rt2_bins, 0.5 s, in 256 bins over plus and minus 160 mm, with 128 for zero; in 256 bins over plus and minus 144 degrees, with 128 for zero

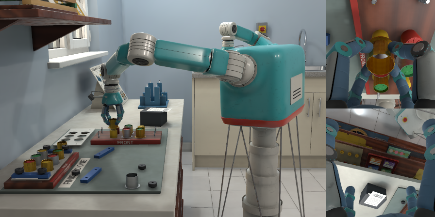R 281 -265 257, 0 0 -100, 0 100 0, 126, tips 0 -73 123, 72 0 123, 0 72 123, -72 0 123. L 536 347 97, 0 0 -100, 96 -27 0, 32, tips 0 22 122, 23 0 122, 0 -23 122, -23 0 122. Base. Camera -459 1517 457, 53 -83 -20, -85 -53 -2

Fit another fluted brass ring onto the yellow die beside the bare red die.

0 128 128 128 128 128 128 0 128 128 128 128 128 128 128 128 128 128 128 128 129 128 112 128 128 128 220 128 128 128 128 128 128 128 128 128 128 128 128 128 128 128
